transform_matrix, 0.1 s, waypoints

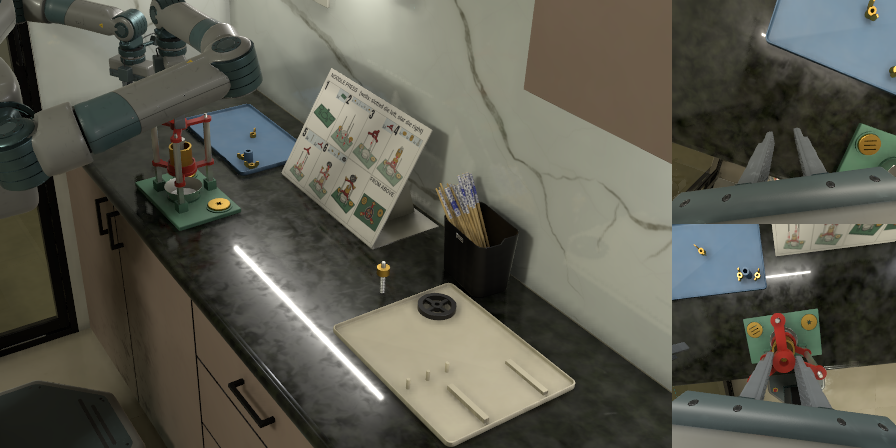R 504 55 221, 0 0 -100, -26 -97 0, 39. L 518 362 95, 0 0 -100, 49 -87 0, 37. Base. Camera -241 -1807 1140, 46 72 -52, 85 -53 1
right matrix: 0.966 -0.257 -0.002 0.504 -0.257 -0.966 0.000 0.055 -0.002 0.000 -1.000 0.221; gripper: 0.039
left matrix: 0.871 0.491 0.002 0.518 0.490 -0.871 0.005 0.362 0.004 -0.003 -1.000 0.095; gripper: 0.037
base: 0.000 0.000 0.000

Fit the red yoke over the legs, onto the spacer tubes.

right matrix: 0.969 -0.248 0.000 0.503 -0.248 -0.969 0.000 0.054 0.000 0.000 -1.000 0.221; gripper: 0.056
left matrix: 0.871 0.491 0.002 0.518 0.491 -0.871 0.006 0.362 0.005 -0.004 -1.000 0.095
